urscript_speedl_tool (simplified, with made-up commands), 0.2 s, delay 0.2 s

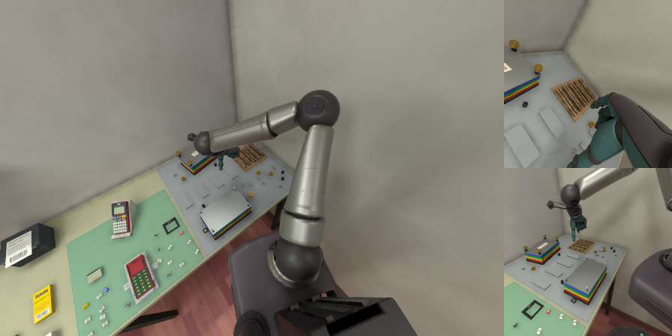R -110 602 508, 0 100 0, 49 0 87, 71, tips 16 -12 123, 15 106 124, 6 43 75, -10 40 66, -21 39 59. Base. Camera 1638, 0 80 61, 100 0 0

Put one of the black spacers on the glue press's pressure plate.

speedl(in_tool([0.057, 0.015, 0.053, 0.00, 0.00, -0.05]), a=5)
rq_move(134)
set_thumb([0.000, 0.032, 0.002])
set_index([0.000, -0.020, 0.000])
set_middle([0.000, 0.000, 0.000])
set_ring([0.000, 0.000, 0.000])
set_little([0.000, 0.000, 0.000])
set_base([0.000, 0.000, 0.00])
